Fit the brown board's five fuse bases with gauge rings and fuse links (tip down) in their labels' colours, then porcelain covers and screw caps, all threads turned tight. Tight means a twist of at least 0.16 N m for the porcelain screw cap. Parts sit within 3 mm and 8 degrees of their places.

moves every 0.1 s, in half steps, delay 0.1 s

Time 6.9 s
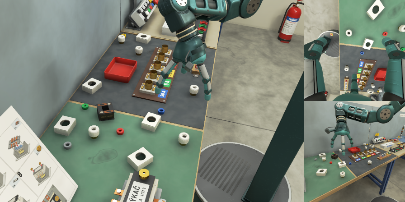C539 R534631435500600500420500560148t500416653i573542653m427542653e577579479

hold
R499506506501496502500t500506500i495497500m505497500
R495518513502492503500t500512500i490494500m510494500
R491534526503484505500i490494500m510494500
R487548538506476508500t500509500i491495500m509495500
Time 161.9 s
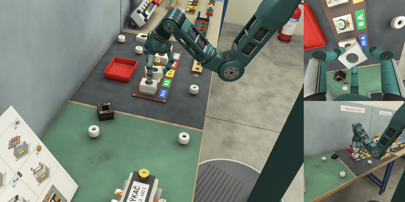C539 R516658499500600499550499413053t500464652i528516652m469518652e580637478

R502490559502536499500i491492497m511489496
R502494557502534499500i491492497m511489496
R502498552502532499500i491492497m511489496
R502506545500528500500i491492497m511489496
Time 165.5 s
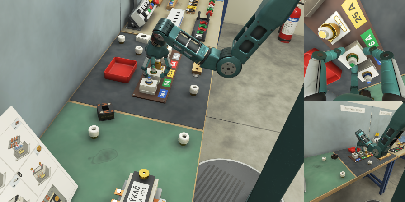C539 R517675516500600500520500402054t500464652i529517652m469518652e581637483

Rt500499500i501501500
R500500500500502500500t500498500i502501500m499501500
R500498500t500498500i502501500m498501500
R498494501t500494500i506504500m495503500
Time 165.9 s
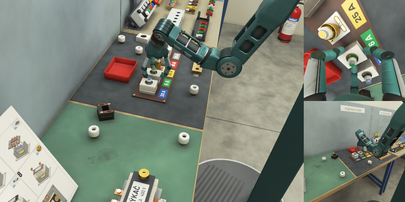C539 R517675516500600500519500402058t500461652i531518652m467519652e581637483

R500482500t500491500i510506500m491505500
R504468502t500493500m493504500
R512448514
R525434529500504500500
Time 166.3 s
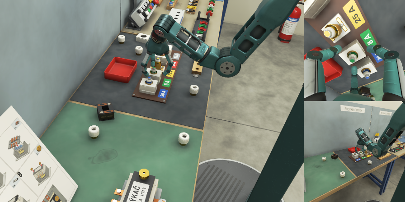C539 R518668517500600500519500402076t500453652i540523652m460523652e580636484

R547442550500506500500
R566460568500508500500
R576478579500510500500
R576488582500510500500
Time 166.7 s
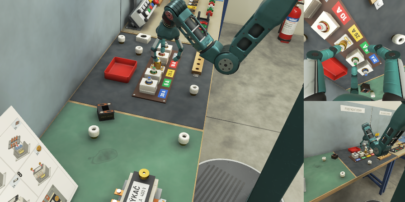C539 R531658531499600500513500401077t500453652i541523652m460523652e583637489

R574494583500510500500
R574496580502510499500
R574496580502510499500
R576496582502510499500
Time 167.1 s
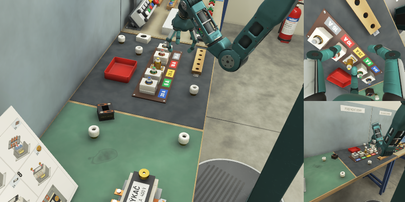C539 R547657549499600500506500400077t500453652i541523652m460523652e589637495

R576498582502510499500
R576498582500510500500
R576496582500512500500
R576496582502512499500
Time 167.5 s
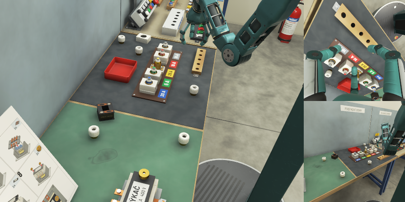C539 R564657567499600499498499400077t500453652i541523652m460523652e593636503

R574500580502510499500
R572504577502508499500
R563510566502508499500
R547518550502506499500
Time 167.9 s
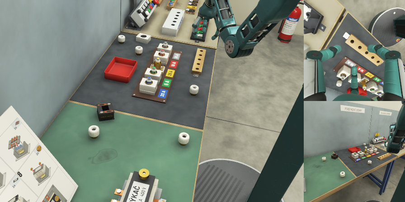C539 R580658584500600499491499400077t500453652i541523652m460523652e597633512

R526522528502504499500
R510520510
R501512502
hold
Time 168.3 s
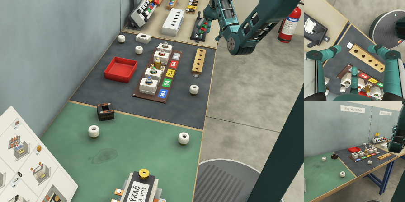C539 R583662588500600500489500401077t500453652i541523652m460523652e599633513

R499500498
hold
hold
hold
B502500504
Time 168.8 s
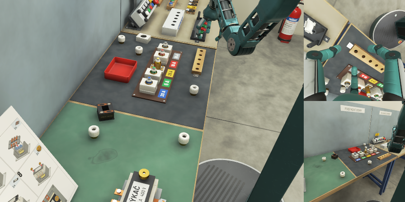C539 R583662588500600500489500401077t500453652i541523652m460523652e598633513

B509500515
B520501530
R494502502 B530501545
R489504502 B537502556
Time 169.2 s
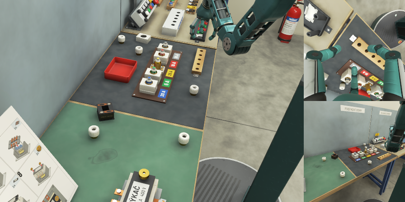C539 R567661587499600500498500400077t500453652i541523652m460523652e588633515

B542502564
R497500499500500500500 B545503568
B544503568
B542503565
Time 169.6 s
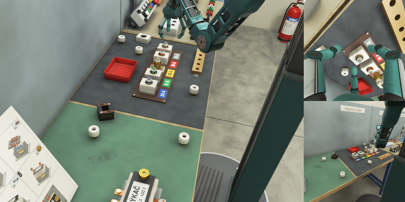C539 R525662583500600500518500402077t500453652i541523652m460523652e562633516

B537502557
B530502546
B522501533
B512501517
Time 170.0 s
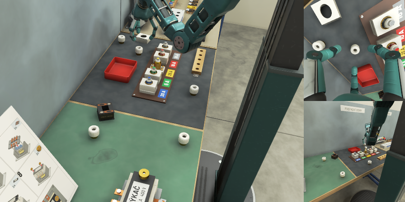C539 R496662574500600500532500405077t500453652i541523652m459523652e543633513

R508498502
hold
hold
hold
